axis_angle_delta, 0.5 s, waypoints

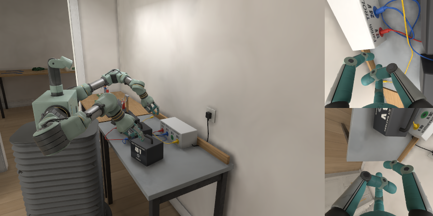R 445 -333 215, 56 10 -82, 81 13 57, 31, tips 0 28 102, 18 11 147, -18 11 146. L 611 170 156, 48 5 -88, -75 -48 -44, 31, tips 0 -28 102, 18 -10 147, -19 -10 147. Base. Camera 355 -1284 685, 20 93 -31, 98 -21 1

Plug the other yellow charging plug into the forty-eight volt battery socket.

right position: 0.0 0.0 0.0; rotation: -0.95 0.00 -0.30 0.1; gripper: 3.1; thumb: 0.0 0.0 0.1; index: 0.0 0.1 0.0; middle: 0.0 0.0 0.0
left position: -0.4 22.0 -4.0; rotation: 0.65 0.25 0.72 11.1; gripper: 3.1; thumb: 0.0 -0.1 0.0; index: 0.0 0.0 0.0; middle: 0.0 0.0 -0.1
base: 0.0 0.0 0.0
